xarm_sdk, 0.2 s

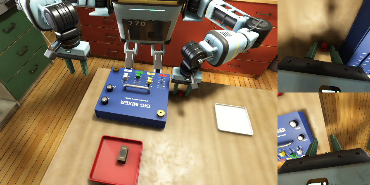R 542 -248 976, 1 -1 -100, -12 -99 1, 42. L 506 170 846, -1 -1 -100, -13 -99 1, 42. Base. Camera 1014 -5 1420, -65 -2 -76, -5 100 2
right.set_servo_cartesian([542.2, -248.2, 976.3, 179.5, -0.6, -6.9])
right.set_gripper_position(325)
left.set_servo_cartesian([505.7, 170.1, 845.8, 179.5, 0.6, -7.8])
left.set_gripper_position(325)
base.move(0.0, 0.0, 0.0)

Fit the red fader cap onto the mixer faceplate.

left.set_servo_cartesian([505.6, 170.1, 845.9, 179.5, 0.6, -7.7])
left.set_gripper_position(16)
base.move(0.1, 0.0, 0.0)
